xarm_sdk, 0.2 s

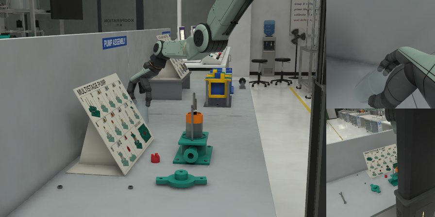R 589 -530 116, 0 0 -100, 87 -49 0, 67, tips 20 12 149, 31 99 150, 8 98 150, -13 50 69. Base. Camera 158 1218 448, 18 -96 -20, -98 -18 -1
arm.set_servo_cartesian([588.5, -530.1, 116.3, 179.9, 0.0, 60.6])
arm.set_gripper_position(496)
arm.move_thumb(19.7, 12.1, 148.8)
arm.move_index(30.8, 98.8, 149.9)
arm.move_middle(7.9, 97.9, 149.8)
arm.move_ring(-13.4, 50.0, 69.3)
base.move(0.0, 0.0, 0.0)

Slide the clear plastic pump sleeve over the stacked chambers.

arm.set_servo_cartesian([588.6, -530.3, 128.1, 180.0, -0.1, 60.6])
arm.set_gripper_position(389)
arm.move_thumb(21.6, 45.3, 143.7)
arm.move_index(28.9, 81.0, 147.9)
arm.move_middle(8.0, 81.3, 145.5)
arm.move_ring(-13.4, 50.6, 68.0)
base.move(0.2, 0.0, 0.0)
